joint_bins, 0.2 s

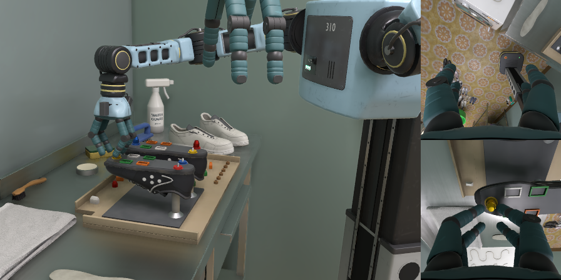R joints 75 35 -80 75 80 -83 -112, 567 -185 1081, 4 8 -100, -88 48 0, 19, tips 18 -18 131, 19 18 131, -19 18 131, -19 -18 131. L joints -10 128 20 93 -52 93 -75, 430 389 1361, 0 0 -100, 0 -100 0, 112, tips 19 66 131, 19 -66 131, -19 -66 131, -19 66 131. Torso joints 889. Base. Camera 574 853 1413, -23 -93 -28, -97 23 3

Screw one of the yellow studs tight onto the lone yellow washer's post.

129 129 127 129 134 125 43 44 128 128 128 128 128 128 128 128 128 128 128 128 128 128 128 128 128 128 128 255 128 128 128 128 128 128 128 128 128 128 128 128 128 128 128 128
